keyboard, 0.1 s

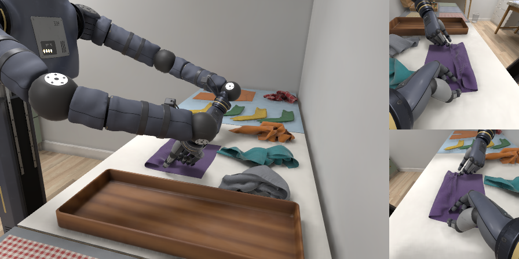R -57 376 751, -59 79 18, 41 10 91, 12, tips 15 27 124, 15 66 125, 6 43 75, -10 40 66, -22 39 59. L 3 376 955, -59 80 13, 11 -7 99, 12, tips 15 -27 124, 15 -66 125, 6 -44 74, -10 -40 66, -21 -39 59. Base. Camera 401, 1 34 94, 100 -4 0

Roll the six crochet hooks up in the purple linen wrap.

R> a1 r5 s1 l2 L> r6 w2 l2
